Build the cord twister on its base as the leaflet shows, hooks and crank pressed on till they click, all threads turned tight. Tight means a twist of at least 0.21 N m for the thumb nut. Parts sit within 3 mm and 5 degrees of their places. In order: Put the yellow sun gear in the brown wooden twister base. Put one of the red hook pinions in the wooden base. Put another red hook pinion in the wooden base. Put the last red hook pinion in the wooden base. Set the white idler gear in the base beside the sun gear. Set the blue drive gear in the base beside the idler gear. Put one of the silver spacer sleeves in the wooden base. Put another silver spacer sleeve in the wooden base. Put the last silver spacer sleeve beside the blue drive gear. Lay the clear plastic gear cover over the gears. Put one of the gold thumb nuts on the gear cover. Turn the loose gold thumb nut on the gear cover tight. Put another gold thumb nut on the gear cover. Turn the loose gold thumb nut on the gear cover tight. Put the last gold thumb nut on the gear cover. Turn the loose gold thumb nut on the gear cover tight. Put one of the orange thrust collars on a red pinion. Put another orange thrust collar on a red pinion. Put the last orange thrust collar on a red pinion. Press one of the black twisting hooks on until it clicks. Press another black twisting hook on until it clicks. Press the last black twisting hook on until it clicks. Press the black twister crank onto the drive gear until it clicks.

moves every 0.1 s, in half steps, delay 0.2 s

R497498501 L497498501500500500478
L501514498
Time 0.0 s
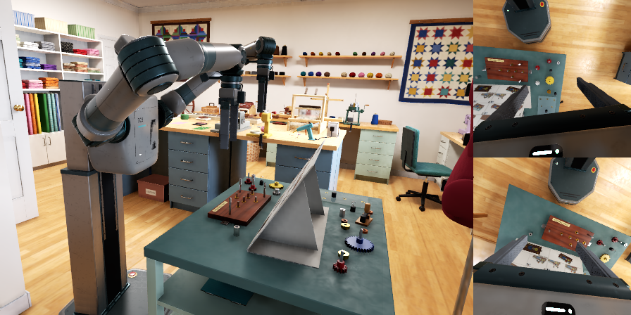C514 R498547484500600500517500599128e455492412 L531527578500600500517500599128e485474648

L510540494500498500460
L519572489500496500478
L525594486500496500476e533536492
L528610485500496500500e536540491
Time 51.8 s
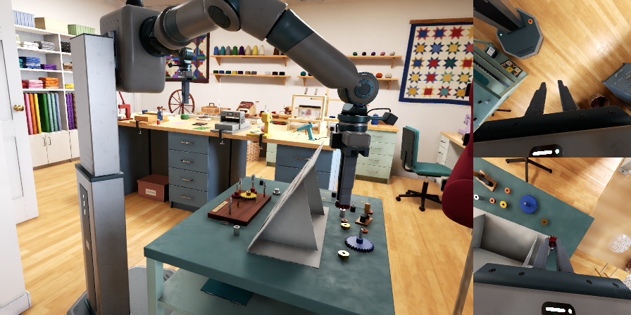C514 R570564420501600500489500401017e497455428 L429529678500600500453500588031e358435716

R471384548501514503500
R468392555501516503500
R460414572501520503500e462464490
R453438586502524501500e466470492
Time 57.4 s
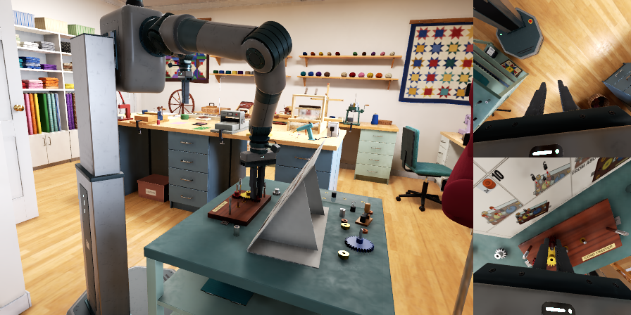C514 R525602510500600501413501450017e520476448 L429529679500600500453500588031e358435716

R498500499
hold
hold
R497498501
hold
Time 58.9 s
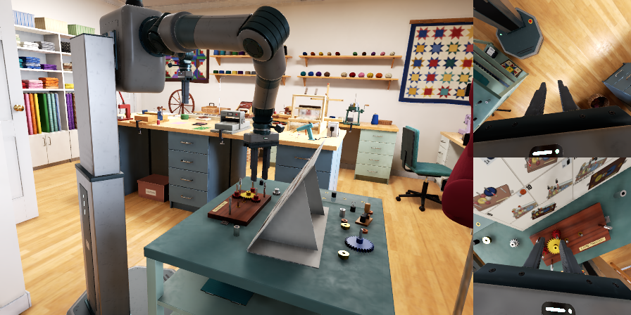C514 R528584515501600500415501447039e518469444 L429529678500600500453500588031e358435716

R564522592500476500500e557546582
R558540585500478500500
R551556577500480500500
R541564561501486498500
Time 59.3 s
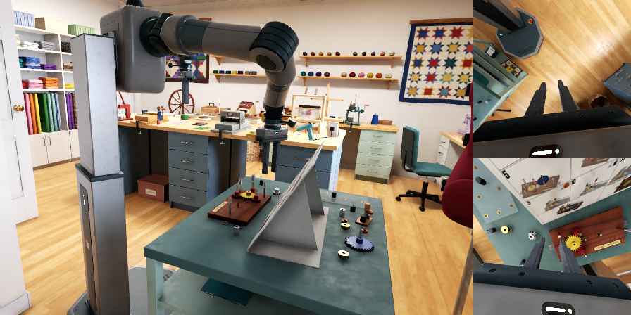C514 R539583530500600500423500436039e527476456 L430529679500600500453500588031e358435716

R530566546501490498500
R520560528501494498500
R508550515501496498500
R502532505
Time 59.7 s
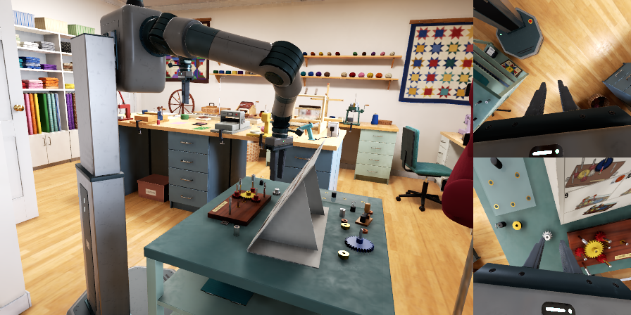C514 R548594542500600500430500429039e533485469 L429529679500600500453500588031e358435716

hold
hold
R498498499
hold
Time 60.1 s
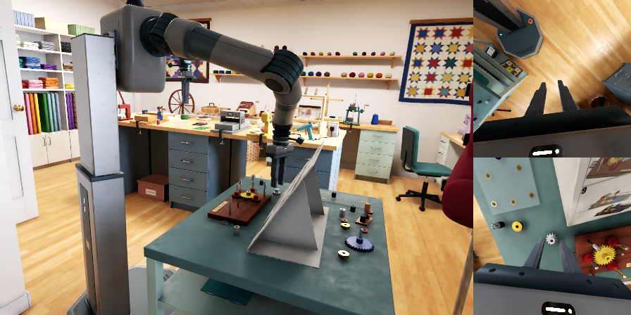C514 R549601544500600500431500428039e534489473 L429529678500600500453500588031e358435716

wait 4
R498514499
R499528502
R497534501
R499530502e504514518
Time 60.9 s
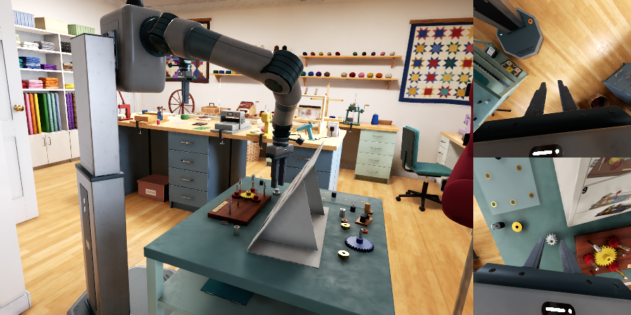C514 R549602544500600500431500428039e534489473 L429529678500600500453500588031e358435716

R498518499
hold
hold
hold
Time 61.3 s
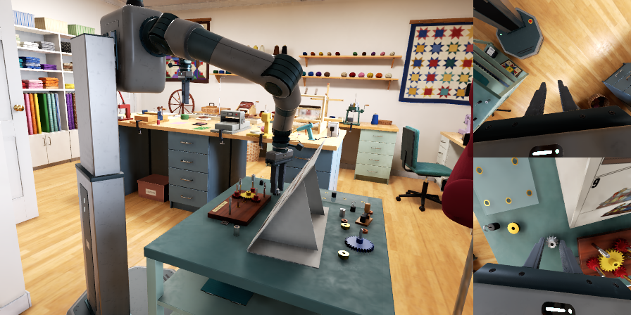C514 R549608545500600500431500428039e534492475 L429529679500600500453500588031e358435716

R498498499500500500462
hold
hold
hold
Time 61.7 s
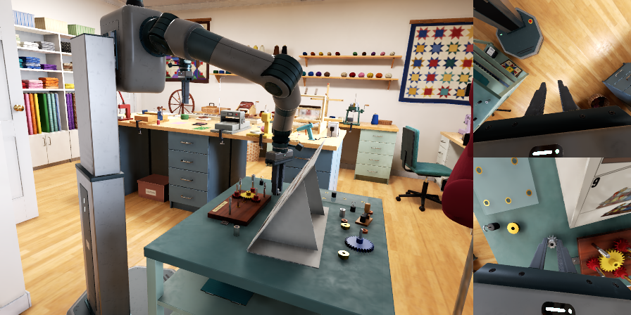C514 R549608544500600500431500428016e534492475 L429529678500600500453500588031e358435716

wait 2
R493476496
R487452489500498500500
R476430477
R462424461500496500500
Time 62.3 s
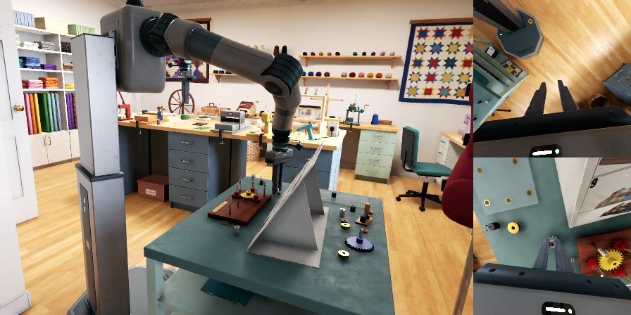C514 R549606544500600500431500428016e534492475 L429529679500600500453500588031e358435716

R448422447500496500500
R439422438500494500500
R433430433499494502500
R426444429499494502500
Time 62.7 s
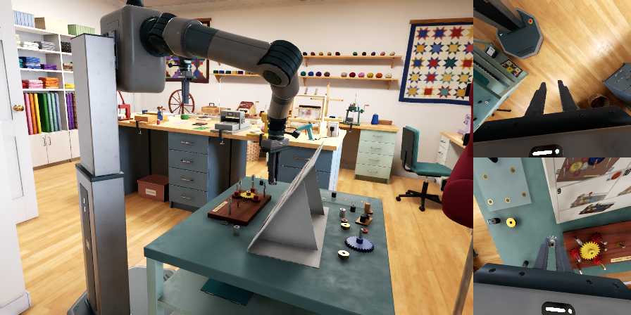C514 R542593537501600501433501426016e531484465 L429529678500600500453500588031e358435716

R421466425499494502500
R419488421499492502500
R420512422499492502500
R427528428499494502500
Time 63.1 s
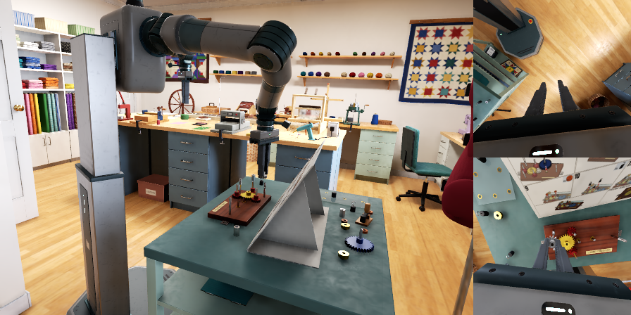C514 R529584525501600500436501423016e524475452 L429529678500600500453500588031e358435716

R440542441500494500500
R453548452
R465548467
R476542477500498500500
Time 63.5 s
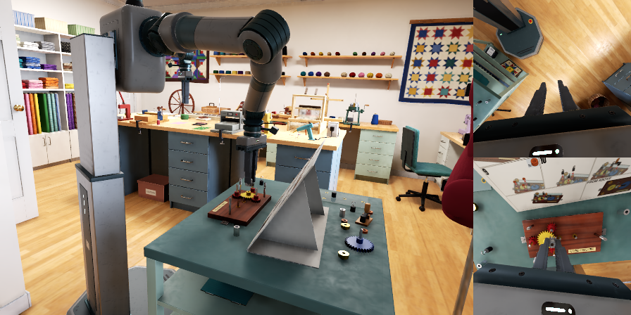C514 R517589513500600500439500421016e518471445 L429529678500600500453500588031e358435716

R486526488
hold
hold
hold
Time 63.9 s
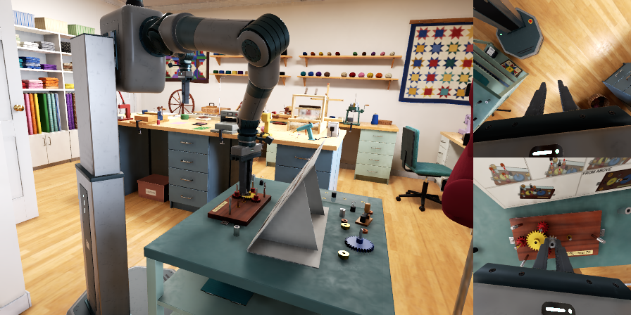C514 R514596509500600500440500420016e518473445 L429529678500600500453500588031e358435716

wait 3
R497502501
R497504501
R497508501
R497508501
R497508501
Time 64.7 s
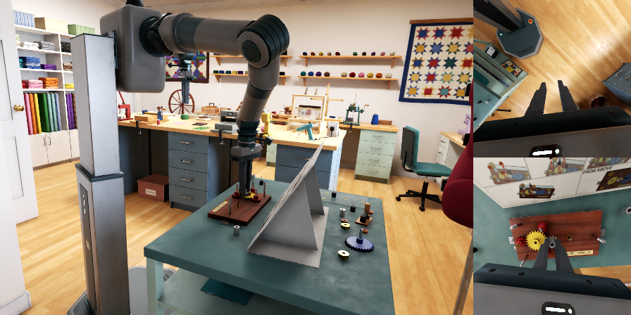C514 R514597509500600500440500420016e518473445 L429529678500600500453500588031e358435716

R498508499
R498510499
R498512499
R498512499
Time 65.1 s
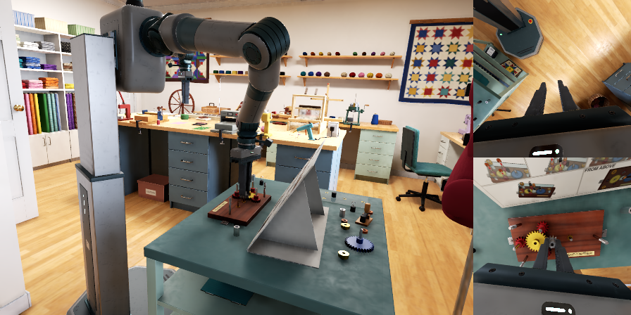C514 R514598509500600500440500420016e518474446 L429529678500600500453500588031e358435716

R498510499
hold
hold
hold
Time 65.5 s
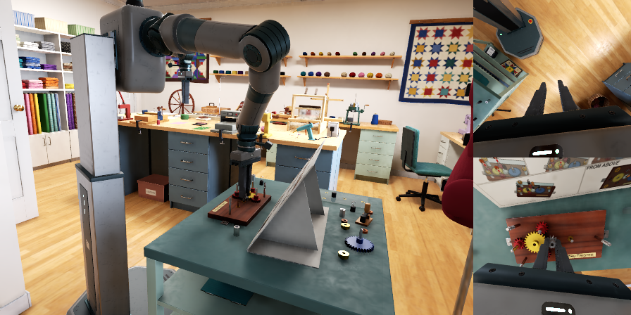C514 R514601509500600500440500420016e519476446 L429529678500600500453500588031e358435716

R498504499
R497510501
R497510501
R498504499500500500515
R498500499
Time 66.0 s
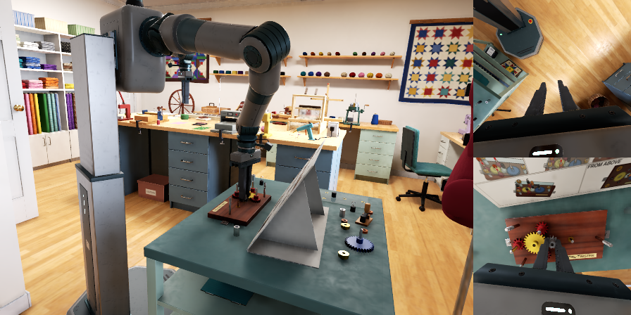C514 R514602509500600500440500420016e519477447 L429529678500600500453500588031e358435716

hold
hold
hold
hold
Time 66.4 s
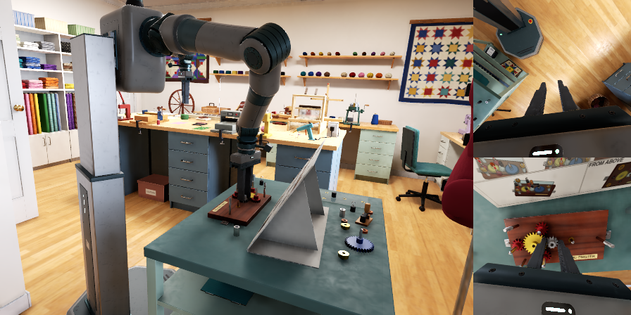C514 R514603509500600500440500420031e519477447 L429529678500600500453500588031e358435716

R499470497
R504440496
R516412486
R528402476498498499509
R546398462
R560400452497498496500e447428449
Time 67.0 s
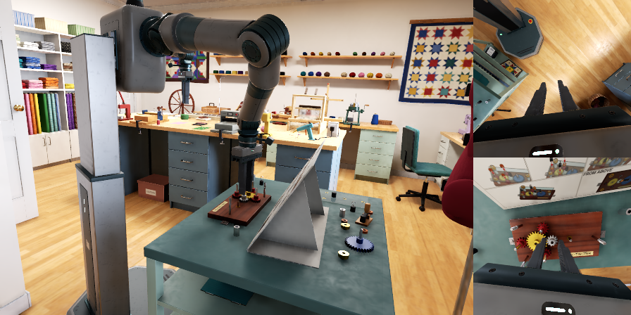C514 R515595508500600500440500420031e517471444 L429529678500600500453500588031e358435716

R571402444e441436453
R574404441497498496500e439448456
R577406440
R576408437497498496500
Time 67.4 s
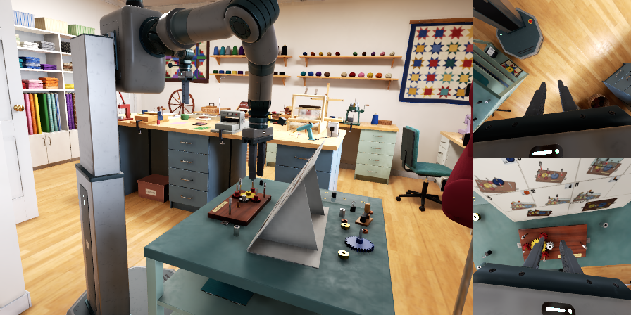C514 R525577500502600499441500419040e508458435 L429529678500600500453500588031e358435715

R578406438
R577406440497498496500
R577406440497498496500
R577406440
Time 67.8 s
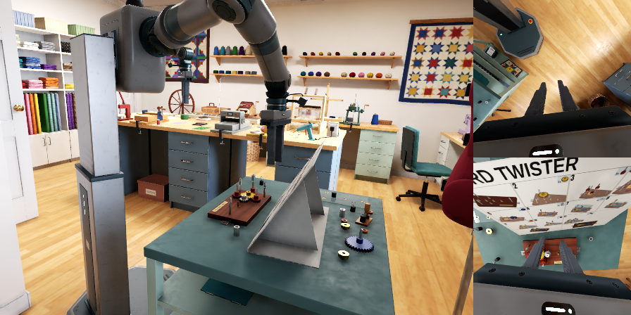C514 R539560489503600498442500419040e498450429 L429529678500600500453500588031e358435716

R578410438497500496500
R580416437497498496500
R585432433496498494500e504504502
R589454428e512516504
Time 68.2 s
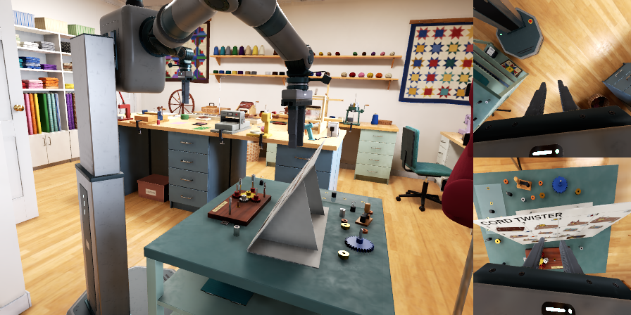C514 R553544479505600497443500418040e492446426 L429529678500600500453500588031e358435716

R589490428496498496500
R585526433
R573564443496498496500
R560592452
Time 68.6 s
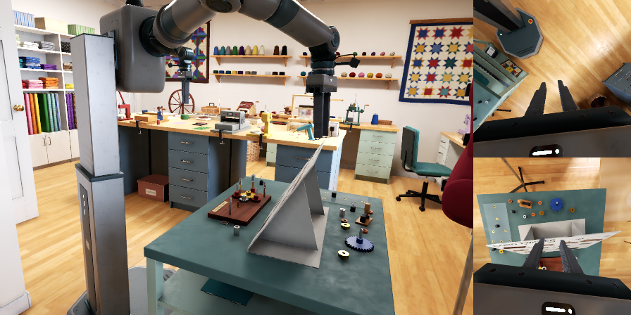C514 R569535466507600496443501417040e493447426 L429529678500600500453500588031e358435716

R548610461
R542620465498500495500
R539624466
R539624466
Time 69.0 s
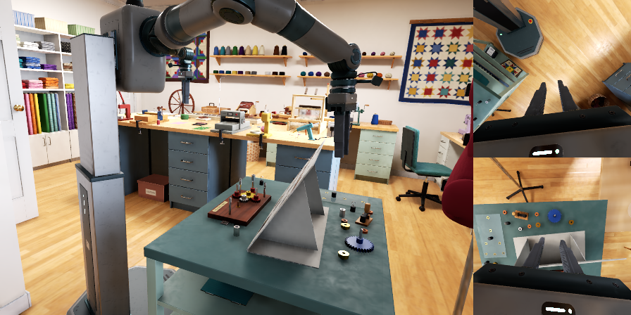C514 R581549457508600495444500417040e502452431 L430529678500600500453500588031e358435716

R538622468497498496500
R538620470496498496500
R534610472
R530600475
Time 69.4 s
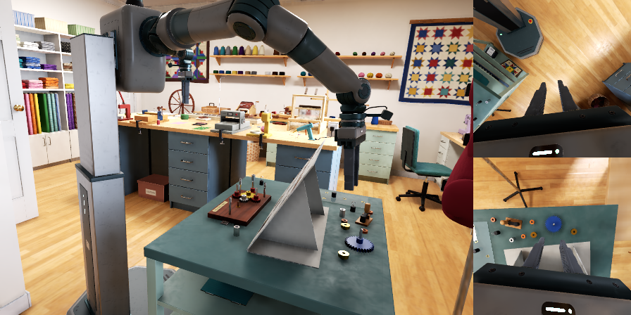C514 R589571451509599494444500417040e511460438 L429529678500600500453500588031e358435716

R524582479
R518566482497500496500
R510538489
R503516495
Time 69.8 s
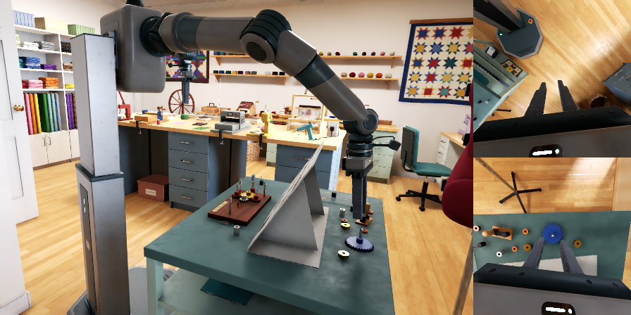C514 R595589447510599493445500417040e520472446 L429529678500600500453500588031e358435716

hold
hold
R497498501
hold
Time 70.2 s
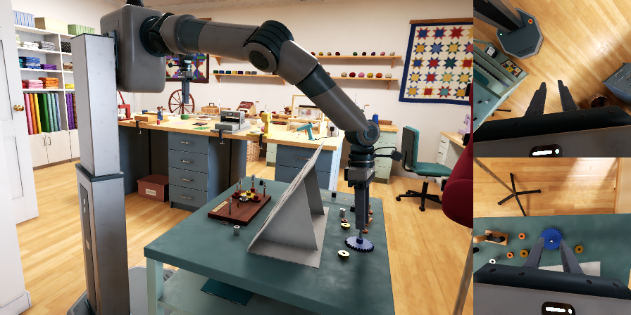C514 R597595445512599492445500417040e521475449 L429529678500600500453500588031e357435716

hold
hold
R498498504
hold
hold
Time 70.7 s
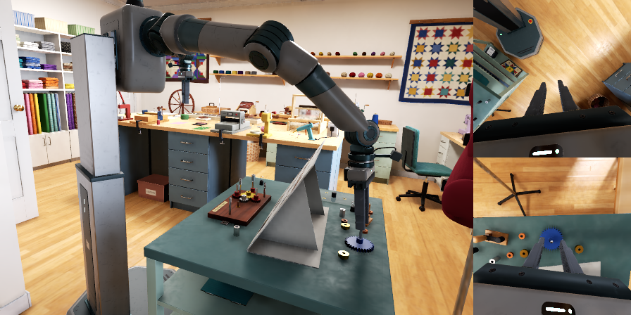C514 R597595445512599492445500417040e521476449 L429529678500600500453500588031e358435716

R497496501
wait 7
R496496498
hold
hold
hold
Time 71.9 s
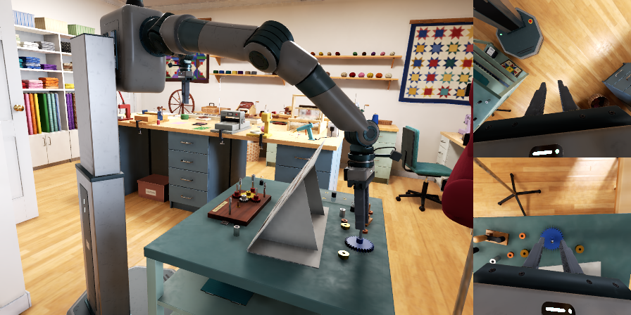C514 R597595446512599492445500417040e522476449 L429529678500600500453500588031e358435716

R497514501
R496532500
R496548500
R496550498
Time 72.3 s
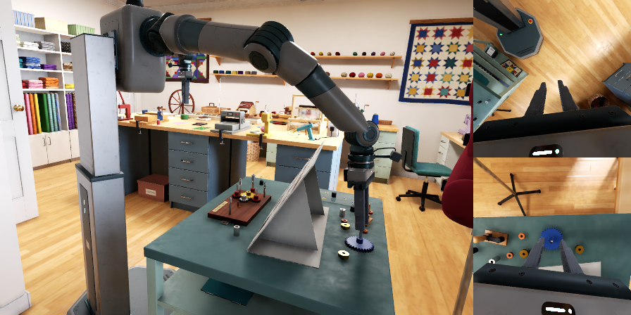C514 R597596445512599492445500417040e522476449 L429529678500600500453500588031e358435716

R497544501
R497534501
R497518501
hold
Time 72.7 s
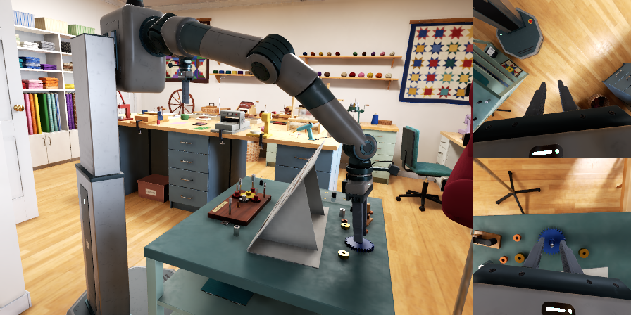C514 R597605445512599492445500417040e523482454 L430529678500600500453500588031e358435716

hold
hold
R498498499500500500460
hold
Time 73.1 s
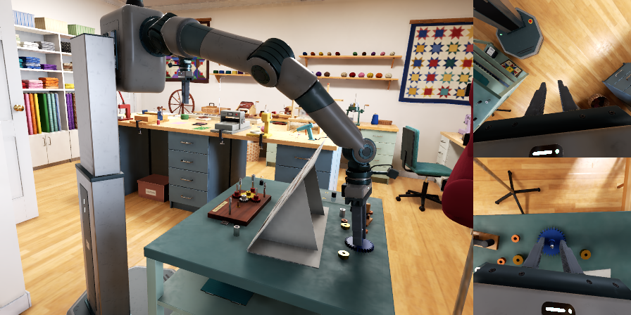C514 R597607445512599492445500417040e524485455 L429529678500600500453500588031e358435716

hold
R496496500
hold
hold
hold
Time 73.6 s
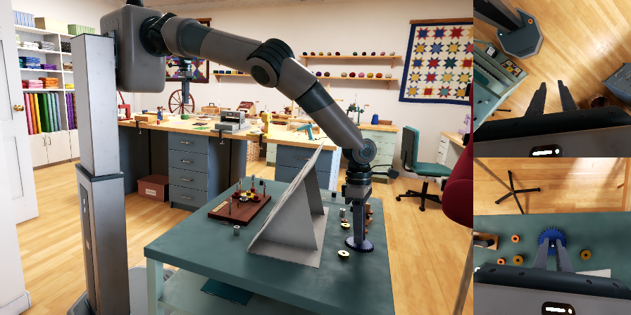C514 R597607445512599492445500417017e524485455 L429529678500600500453500588031e358435716

R496470503500498500500
R494440504500496500500
R486408506500492500500
R477392511500488500500
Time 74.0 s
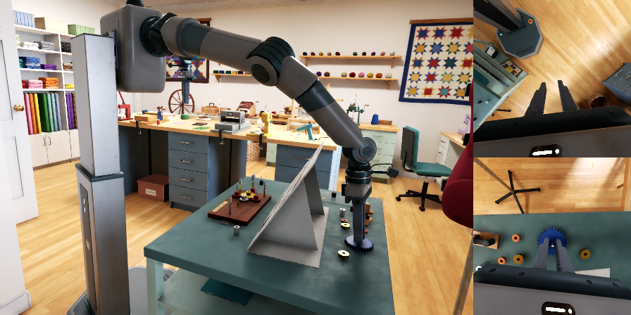C514 R597605445512599492445500416017e524484454 L430529678500600500453500588031e358435716

R470382514502484501500
R469376518502482501500
R468374520502480501500
R468372520502480501500e444438447
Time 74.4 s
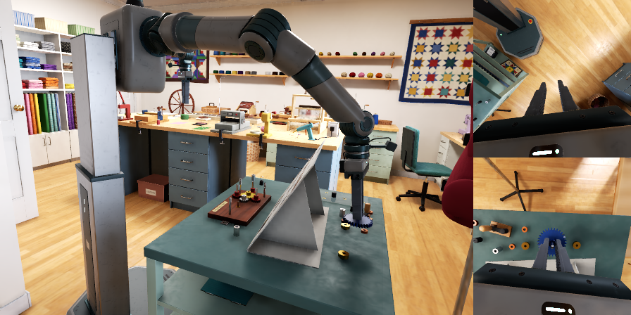C514 R593586447513599493452500412017e518470445 L429529678500600500453500588031e357435716

R466372519502480501500e443446454
R464372518502480501500e441452457
R464372518502480501500e443456462
R466372519500478500500e449464468
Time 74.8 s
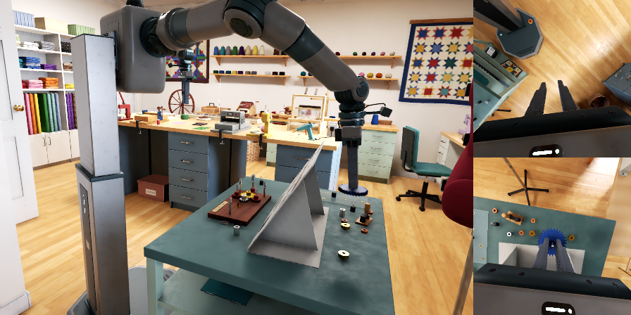C514 R588564451514599495463500407017e508458435 L429529678500600500453500588031e358435715

R462376521499478502500
R455382527501474503500
R440404535501464503500
R425426543502452501500
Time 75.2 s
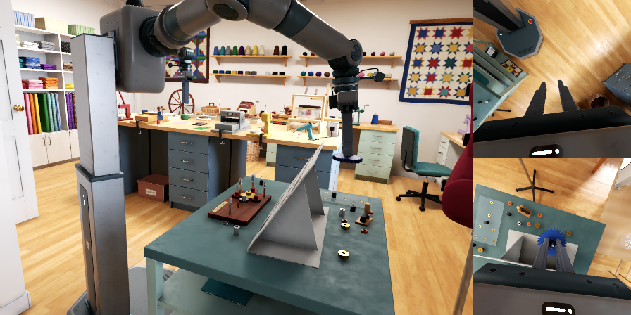C514 R582542454514599496475500403017e498450429 L429529678500600500453500588031e358435716

R406456554502440501500
R394480561502434501500e440478477
R390506564501432503500e449484481
R394528561501434503500e457494483
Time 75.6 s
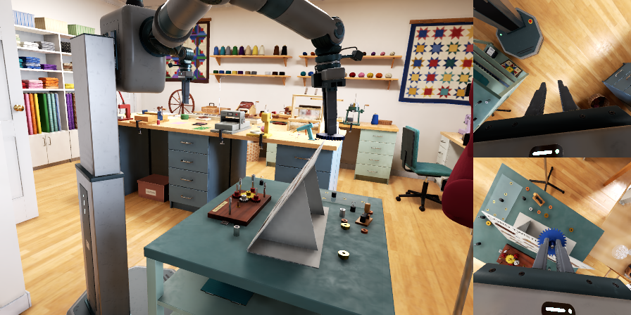C514 R569531462515599500505500400017e487443424 L429529678500600500453500588031e358435716

R403552556501438503500
R411572554502444501500
R415586549502448501500
R419592547502450501500
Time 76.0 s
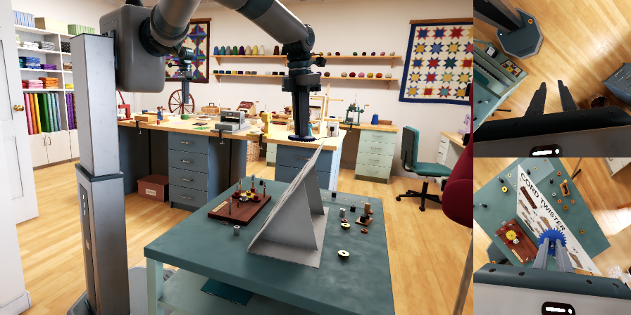C514 R551536472513599505543499410017e478441421 L429529678500600500453500588031e358435716

R420594545502452501500
R420594543502452501500
R420594543500452500500e538526512
R420594543500452500500e543530512
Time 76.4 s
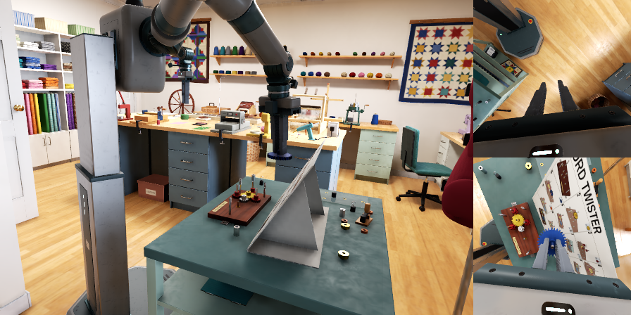C514 R537553480510599510569500427017e480442421 L429529678500600500453500588031e358435716

R420594543500452500500e553540520
R420592543502452501500
R421590541502454501500
R426588541500456500500
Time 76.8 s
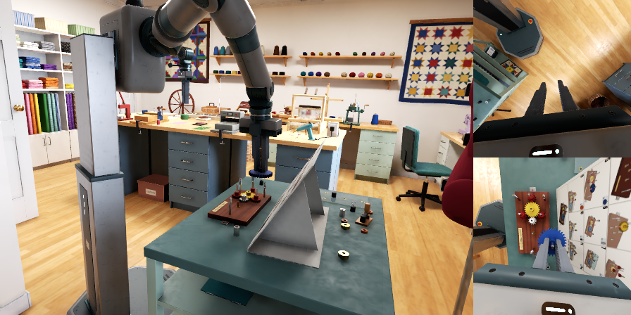C514 R524571488507599512587500451017e487447423 L429529678500600500453500588031e358435716

R434582534500462500500
R445574529499468502500
R464562518499478502500
R479550512500488500500
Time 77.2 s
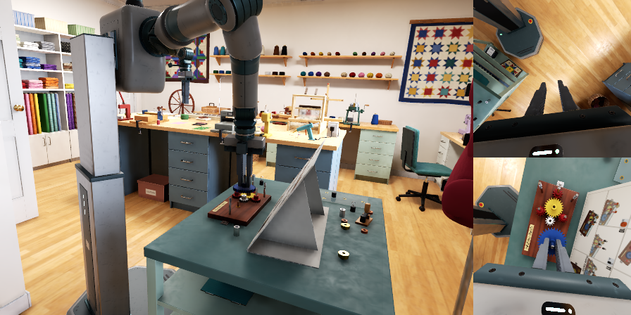C514 R512587495504599514597500475017e499455429 L429529678500600500453500588031e358435716

R489530504
R493514501
hold
hold
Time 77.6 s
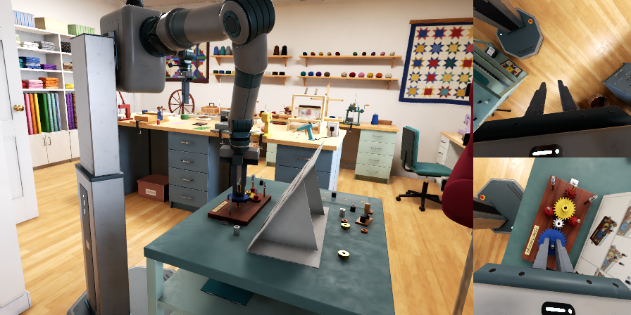C514 R508595497502599514598500482017e507462434 L429529678500600500453500588031e358435716

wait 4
R500498500
hold
hold
hold
